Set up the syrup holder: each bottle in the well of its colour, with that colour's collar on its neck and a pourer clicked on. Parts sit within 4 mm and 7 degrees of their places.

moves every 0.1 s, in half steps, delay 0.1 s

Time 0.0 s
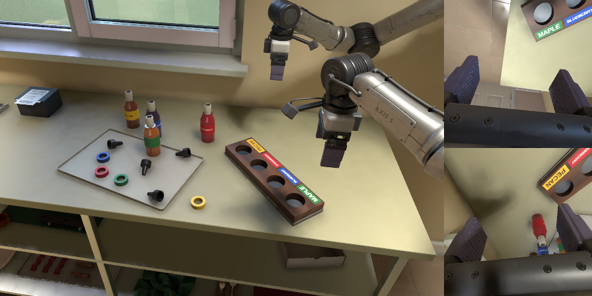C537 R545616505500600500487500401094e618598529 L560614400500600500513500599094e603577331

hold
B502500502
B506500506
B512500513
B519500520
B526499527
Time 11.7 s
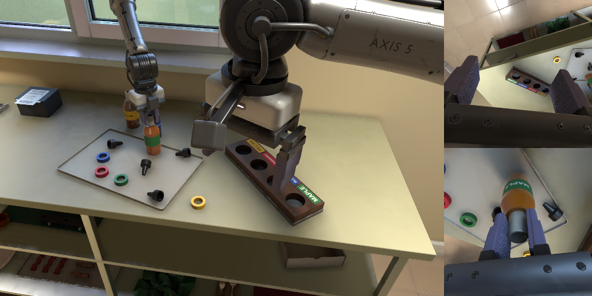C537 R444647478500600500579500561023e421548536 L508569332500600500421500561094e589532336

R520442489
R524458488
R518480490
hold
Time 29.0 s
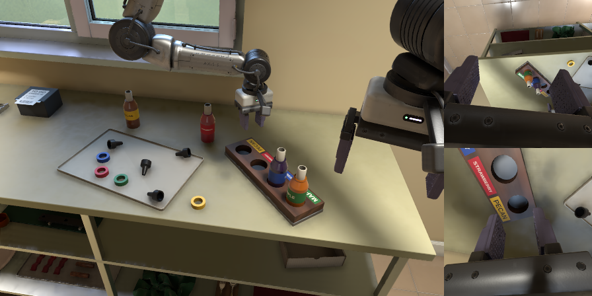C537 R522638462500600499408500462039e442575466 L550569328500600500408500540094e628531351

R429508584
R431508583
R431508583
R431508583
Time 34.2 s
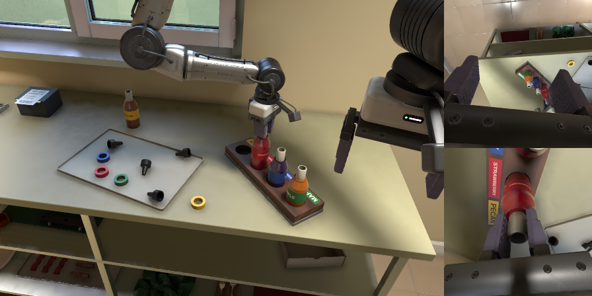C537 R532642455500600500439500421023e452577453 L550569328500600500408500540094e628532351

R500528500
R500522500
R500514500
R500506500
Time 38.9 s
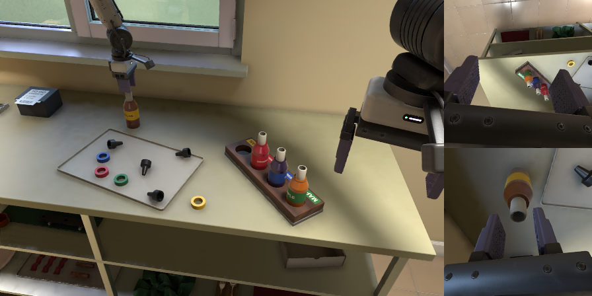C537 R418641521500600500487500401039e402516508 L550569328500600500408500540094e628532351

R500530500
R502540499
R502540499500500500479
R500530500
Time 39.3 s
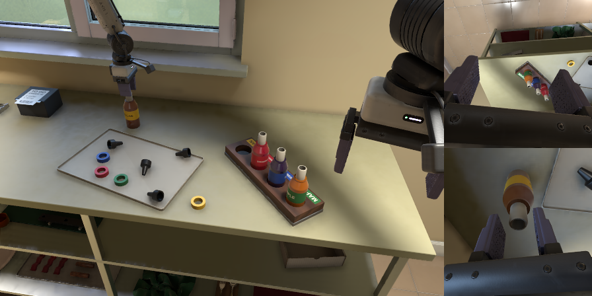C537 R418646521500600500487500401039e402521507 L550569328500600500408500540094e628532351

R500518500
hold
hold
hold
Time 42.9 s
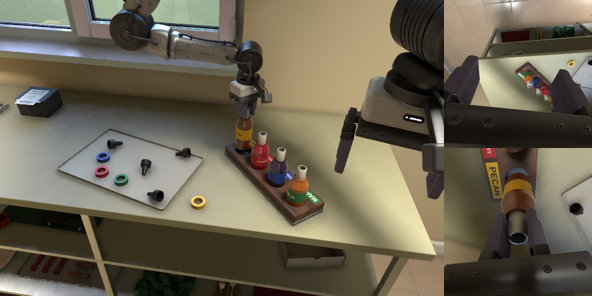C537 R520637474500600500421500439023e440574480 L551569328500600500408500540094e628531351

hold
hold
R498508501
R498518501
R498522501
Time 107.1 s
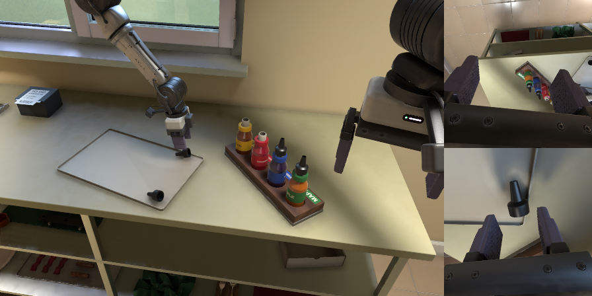C537 R471665474513599498518500598048e417555491 L550569328500600500408500540094e628532351

R500516500
R500534500
R503546500
R502546499500500500471
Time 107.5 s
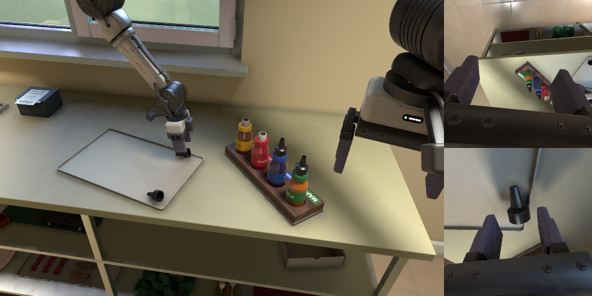C537 R471670474513599498517500598048e419557490 L550569328500600500408500540094e628532351

R500534500
R499520498
hold
R500502500
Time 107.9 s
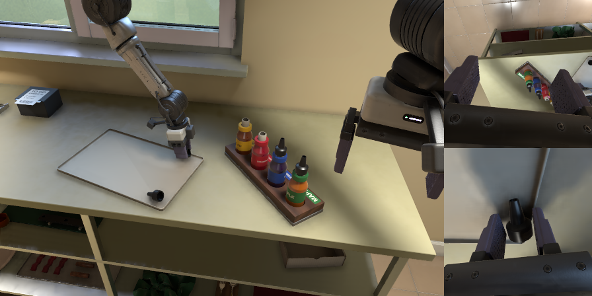C537 R471676474514599497517500598033e423561489 L550569328500600500408500540094e628532351

hold
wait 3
R500490500502502499500
R503480500504504499500
R507476499510510497500
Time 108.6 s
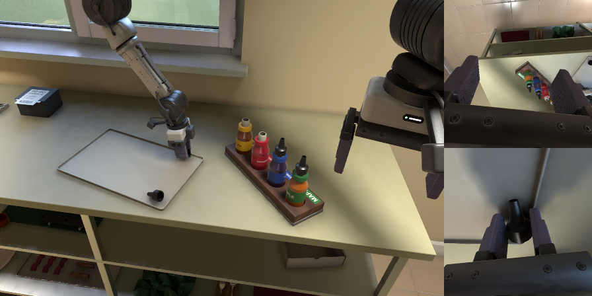C537 R471675474514599498518499598031e422560489 L551569328500600500408500540094e628532351

R516478497516516494500
R523478494522520492500
R531476493526524491500e493496457
R532476492529526492500e496498454
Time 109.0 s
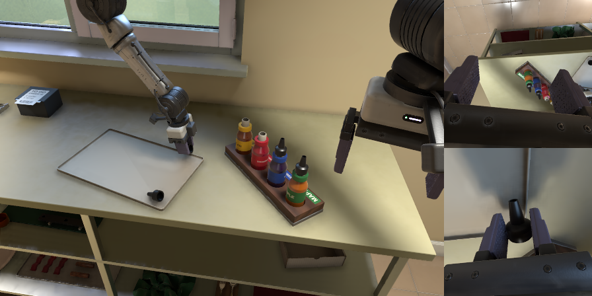C537 R474671473517598506528489595031e421559486 L550569328500600500408500540094e628532351

R532478492531526493500e498502460
R533478493532524495500
R533478493530524496500
R534476491532524497500
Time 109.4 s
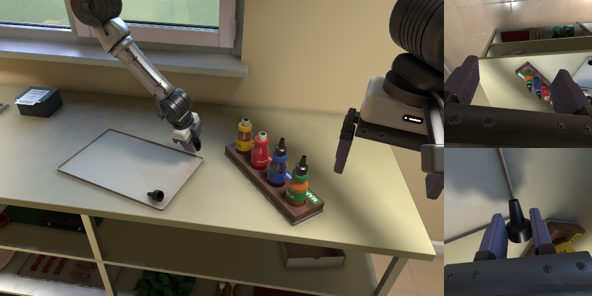C537 R481665472526593525545465582031e420559476 L550569328500600500408500540094e628532351

R532478492532524497500
R534478491531524500500
R533478493531522500500
R535476492531522500500
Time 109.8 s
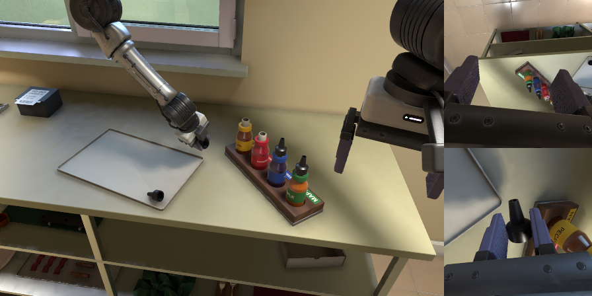C537 R487661470531587538556450566031e421561472 L550569328500600500408500540094e628532351

R532476492533522502500
R532476492534520503500
R532476492535518505500
R532476492535518505500
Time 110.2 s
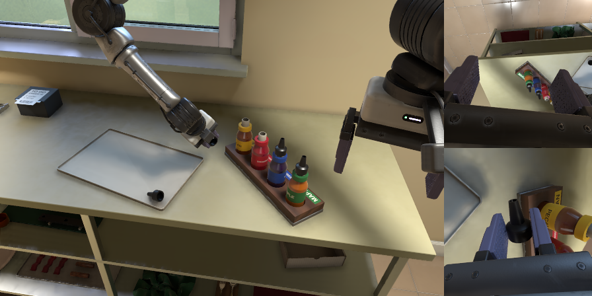C537 R495656468538575554566437541031e425564467 L550569328500600500408500540094e628532351

R532476492535518505500
R532476492533518506500
R532476492535516508500
R534476491536516509500
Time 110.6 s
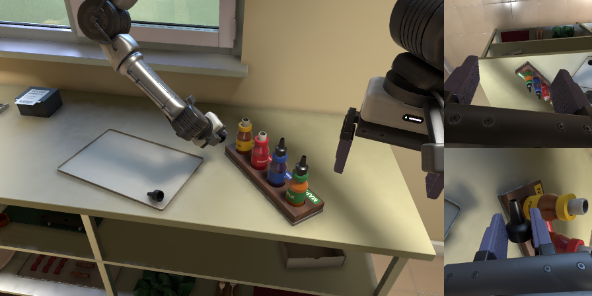C537 R501651466542564564572433519031e428566464 L550569328500600500408500540094e628532351

R534476491536514509500e526512471
R532476492536512509500
R531476490536512509500
R532474489534510511500
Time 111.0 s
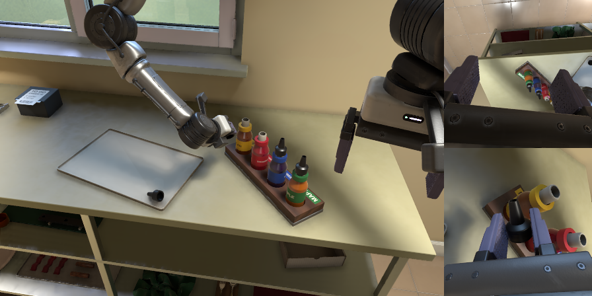C537 R507646465546548574577436494031e433568459 L550569328500600500408500540094e628532351

R531474490536510512500
R530476489536508512500
R532476489537508511500
R534474491537506511500
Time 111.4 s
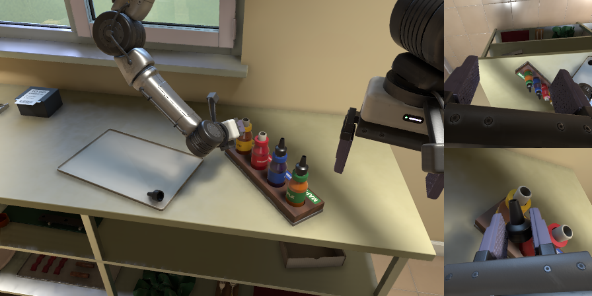C537 R514641462549530582581448471031e441572454 L550569328500600500408500540094e628532351

R532474489537504514500
R532476489537504514500
R532476489537502514500
R532478489537500514500
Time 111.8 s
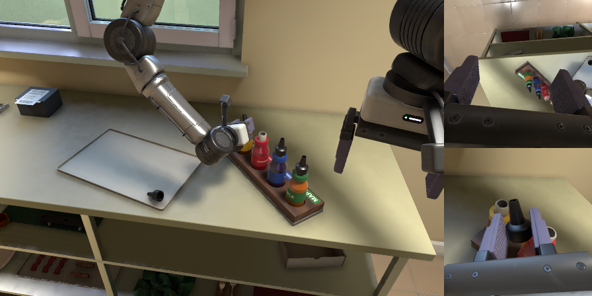C537 R520636460550514586583463458031e446574452 L550569328500600500408500540094e628532351

R533478486537500514500
R534482485537498514500
R534486488534498513500
R531496490530496512500
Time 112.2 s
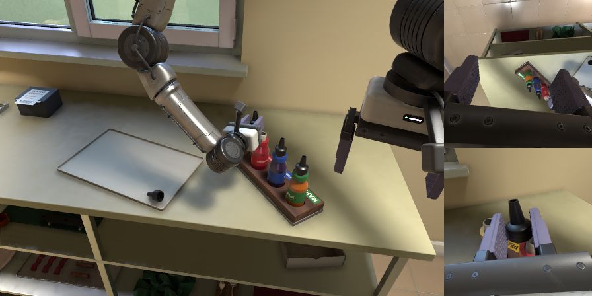C537 R527631457549495587586483451031e455577448 L550569328500600500408500540094e628532351

R522504492526496510500
R512512495518498506500
R506514498508500504500
R500508500504500502500
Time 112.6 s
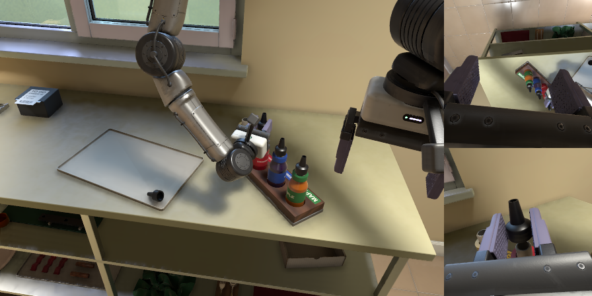C537 R532632455548482586587499451031e465579447 L551569328500600500408500540094e628532351

R500502500
hold
hold
R501512502
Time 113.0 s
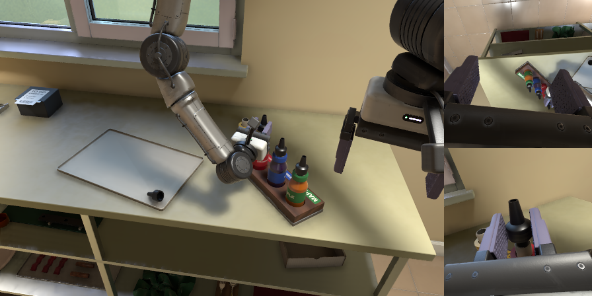C537 R532633455548481586587500451031e466580447 L550569328500600500408500540094e628532351

R500522500
R501526502
R500522500
hold
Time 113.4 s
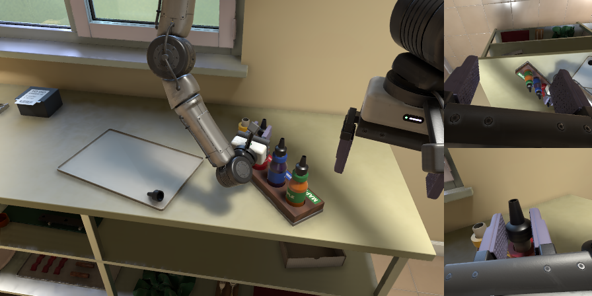C537 R532637455548481586587500451031e470581446 L550569328500600500408500540094e628532351

R500504500
hold
hold
R500510500
R499518498
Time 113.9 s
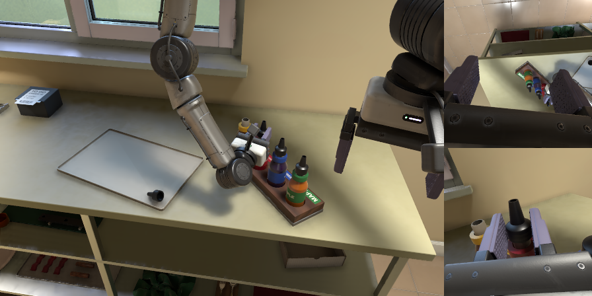C537 R532638455548481586587500451031e472581446 L550569328500600500408500540094e628532351

R502522499
R499522498
R499522498
hold
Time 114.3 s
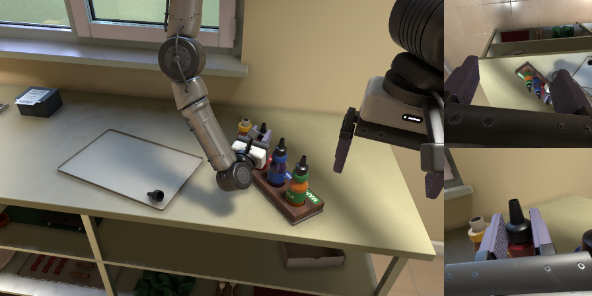C537 R532640455547478585588500452031e478581446 L550569328500600500408500540094e628531351

R500514500
R500504500e472496494
R500496500
R499488498
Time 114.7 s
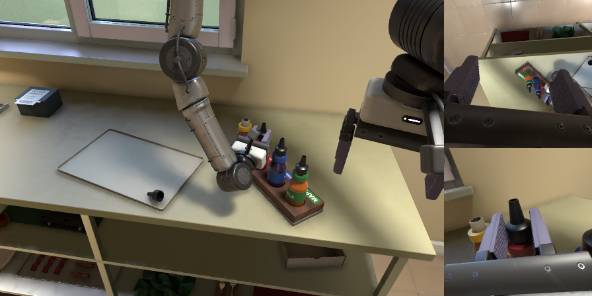C537 R532640455547478585588500452031e477582446 L550570328500600500408500540094e628532351

R499488498
hold
hold
R497506497502500499500
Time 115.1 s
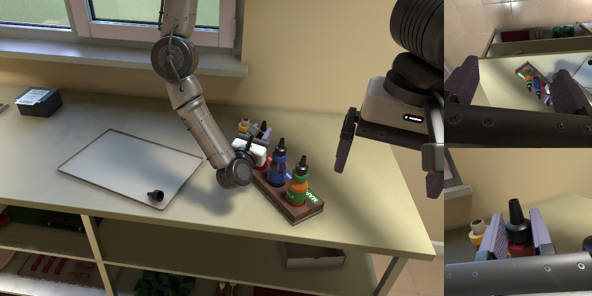C537 R532638455548481586587500451031e473581446 L551569328500600500408500540094e628532351

R497510497506500498517
R497508497
hold
R498500501
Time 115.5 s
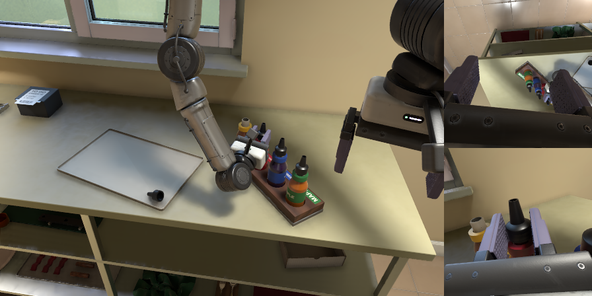C537 R532640455548478585587500451031e477581445 L551569328500600500408500540094e628532351

hold
hold
hold
R500488500497500500500
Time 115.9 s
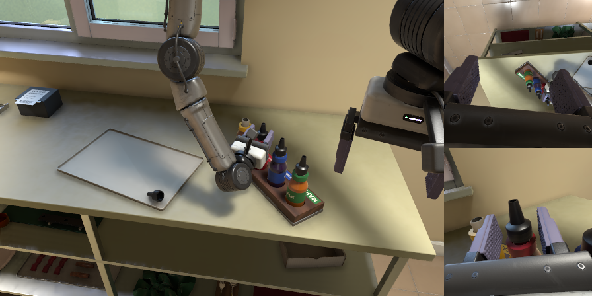C537 R532640455548478585587500451048e477581445 L550569328500600500408500540094e628532351

R497474500494500499500
R490468498485502497500
R485472494476504493500
R473482489467504491500
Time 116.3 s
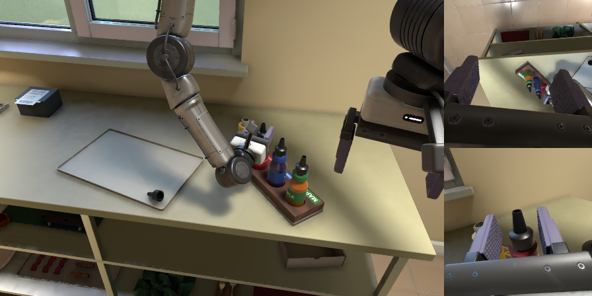C537 R531636455548482586587497451048e468580446 L550569328500600500408500540094e628532351

R462494485462504492500
R455504483461502490500
R453512484461502490500e445476496
R456516484461500490500e451476497
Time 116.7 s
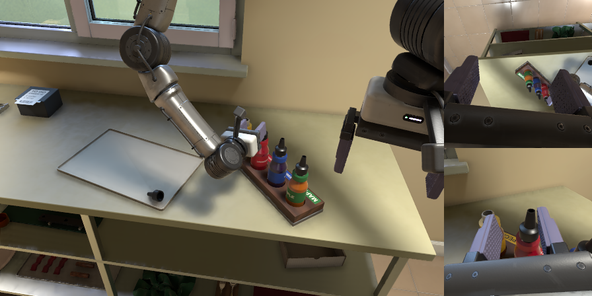C537 R524634452549501587585479452048e454576446 L550569328500600500408500540094e628532351

R455520483462498492500e455478498
R456522484462496492500
R455524483461496490500
R455522483461494490500
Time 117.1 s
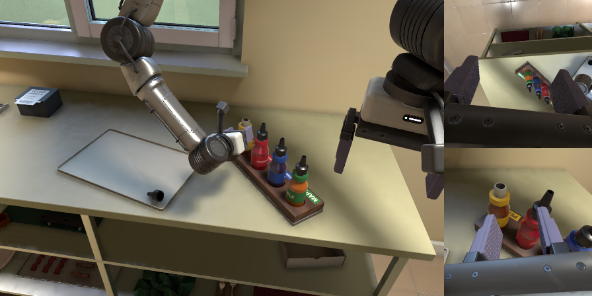C537 R515637449549522584584462461048e444571446 L550569328500600500408500540094e628532351

R456524481461494493500
R456522481461492493500
R455524483461492493500
R456524481462490495500
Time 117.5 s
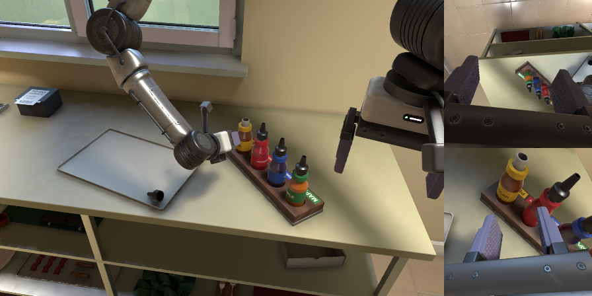C537 R506642445547542577583448478048e437568448 L550569328500600500408500540094e628532351

R456522481462488495500
R456522481462488495500
R455522483463488496500
R455522483463486496500e472480507
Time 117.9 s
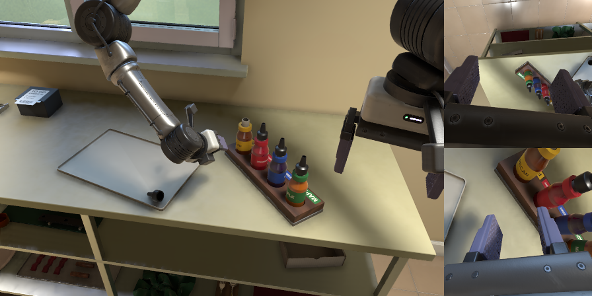C537 R497647442544560567581442499048e431564450 L550569328500600500408500540094e628532351

R455522480462484498500
R455522480463484499500
R456522481464484501500
R456522481464482501500
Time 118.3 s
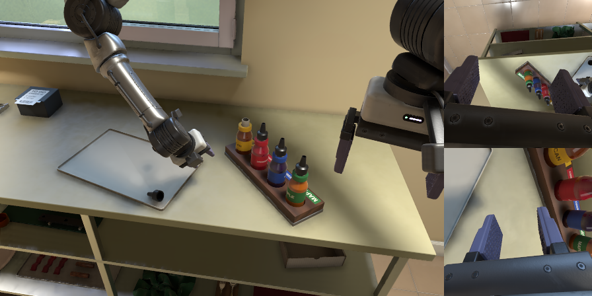C537 R487651438538576553579444523048e425560453 L550569328500600500408500540094e628532351

R455520480464480501500
R455520480466480502500
R454520478466480502500
R454520478465480505500
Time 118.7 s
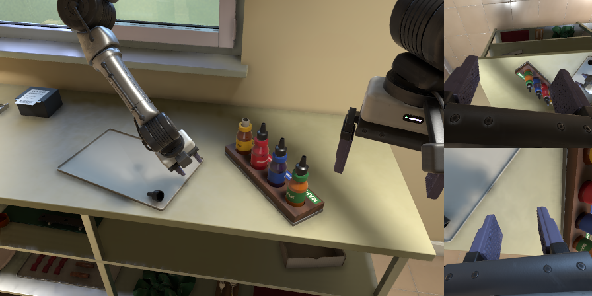C537 R478656434531587537575453547048e421557456 L550569328500600500408500540094e628532351

R454520481467480507500
R455520480467478507500
R455520480468478508500
R455518480468478508500
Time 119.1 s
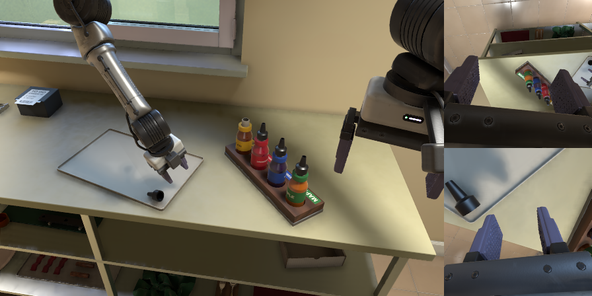C537 R469660430524595519568470567048e418555459 L550569328500600500408500540094e628532351

R455518480469478510500
R458516483472480510500
R465514485475484510500
R471510487482488507500
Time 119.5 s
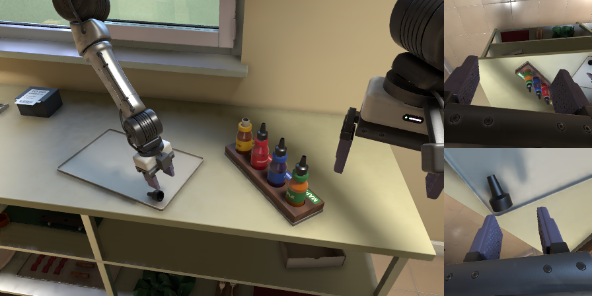C537 R459664426515599501557490581048e417554462 L550569328500600500408500540094e628532351

R478508489490492503500
R486504493494496502500e499498496
R497502500498500501500
hold
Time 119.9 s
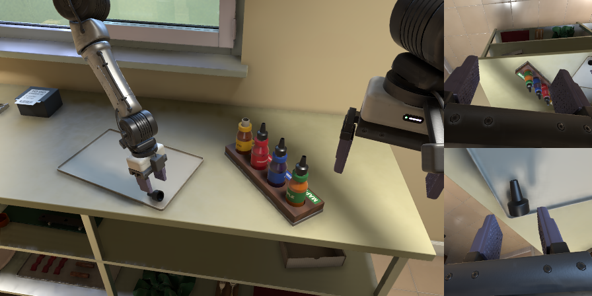C537 R455665424512599493552500585048e417554463 L550569328500600500408500540094e628532351

hold
R500516497
R500534497500498500500
R502548499
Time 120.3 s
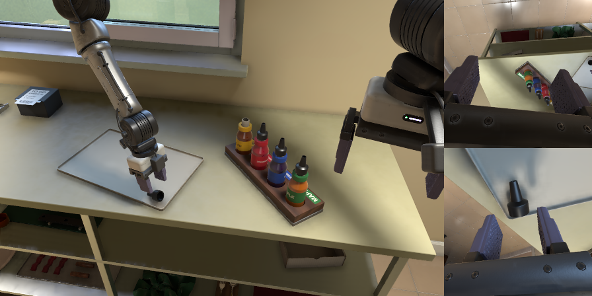C537 R455666424512599493553500585048e417554463 L550569328500600500408500540094e628532351

R501546502500500500471
R500534503
R500518500
R499508498
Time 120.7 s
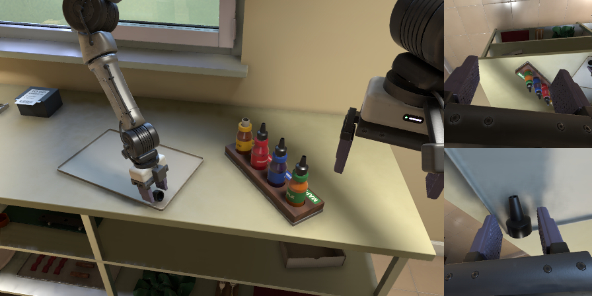C537 R455676424512599493552500585042e423560460 L550569328500600500408500540094e628532351

hold
hold
hold
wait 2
R501490502
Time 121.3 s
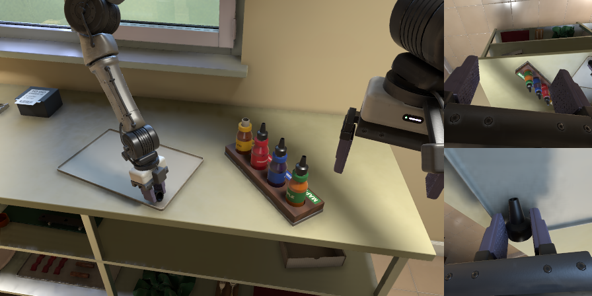C537 R455676423512599493552500585031e423560460 L550569328500600500408500540094e628532351

R504480505504504499500
R510476510511510494500
R517476514517514489500
R528476521521518488500
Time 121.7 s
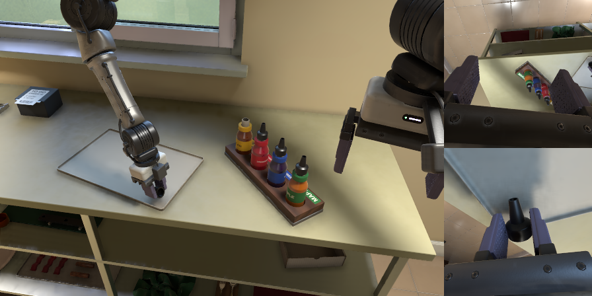C537 R456672425515599497556495583031e421558460 L550569328500600500408500540094e628532351

R533476527525522487500
R537476529528524487500
R538476528530524486500
R538476528531524487500
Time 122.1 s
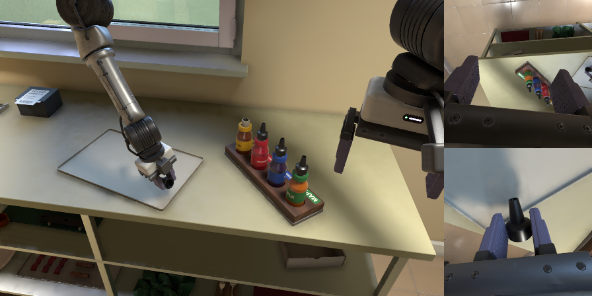C537 R464667431526596513568472568031e419556460 L550569328500600500408500540094e628532351

R538476531531524490500
R538476531531522490500e501498494
R537476532532522492500
R536476528532522492500
